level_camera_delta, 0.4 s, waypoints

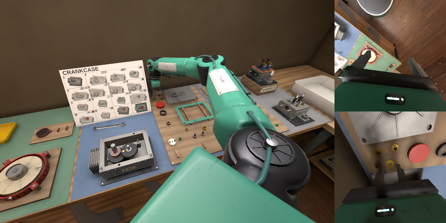R -90 565 776, -11 99 -4, 31 0 -95, 36. L -517 170 -50, 0 100 0, -66 0 -75, 110. Base. Head -49 42. Camera 598, 0 68 74, 100 0 0

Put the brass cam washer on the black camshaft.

R497523499501501500500 L500500500500500500500 B500500500 E501500
